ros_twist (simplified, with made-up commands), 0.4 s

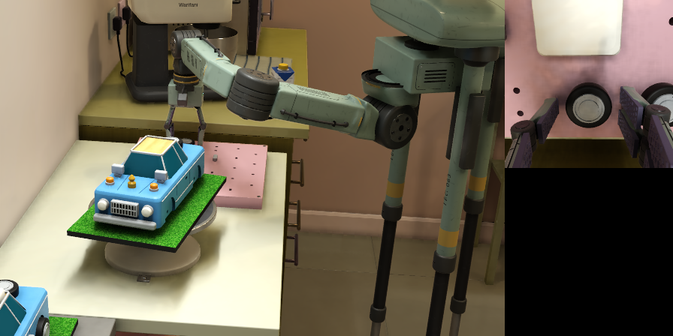R 631 -301 902, 0 0 -100, 94 -34 0, 64. Base. Camera 1088 1668 1662, -29 -88 -38, -96 29 5

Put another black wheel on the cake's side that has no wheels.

twist: {linear: {x: -0.001, y: 0.000, z: -0.002}, angular: {x: 0.00, y: 0.00, z: 0.00}}
gripper: {position: 0.024}
cmd_vel: {linear: {x: 0.000, y: 0.000}, angular: {z: 0.000}}
